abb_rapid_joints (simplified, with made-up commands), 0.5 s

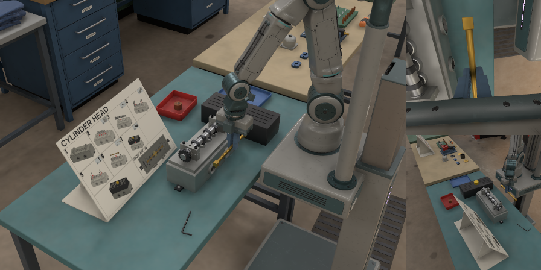R joints -21 7 25 141 -5 32 -39, 283 221 157, 0 1 -100, -100 1 0, 9. Torso joints 553. Camera -290 1296 1144, 43 -66 -61, -84 -54 0
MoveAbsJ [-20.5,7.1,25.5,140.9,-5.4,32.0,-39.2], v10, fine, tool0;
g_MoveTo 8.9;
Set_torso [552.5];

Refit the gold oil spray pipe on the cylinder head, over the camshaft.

MoveAbsJ [-11.9,4.7,21.4,135.4,-2.4,39.7,-54.5], v200, fine, tool0;
g_MoveTo 0.4;
